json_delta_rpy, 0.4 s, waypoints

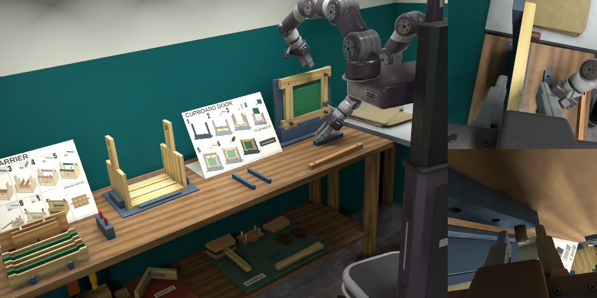R 481 130 42, 19 69 -70, -97 26 -1, 36. L 620 112 363, 15 -52 -84, -97 -26 -1, 42. Base. Camera -1279 1090 832, 89 -25 -38, -30 -95 -9

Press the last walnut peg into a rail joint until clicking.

{"right": {"position": {"x": 0.3, "y": 0.2, "z": -0.9}, "rotation": {"roll": 0.0, "pitch": -0.1, "yaw": -0.1}, "grip": 0.00}, "left": {"position": {"x": 0.0, "y": -0.2, "z": 0.0}}, "base": {"forward": 0.2, "left": 0.1, "turn_left": 0.0}}
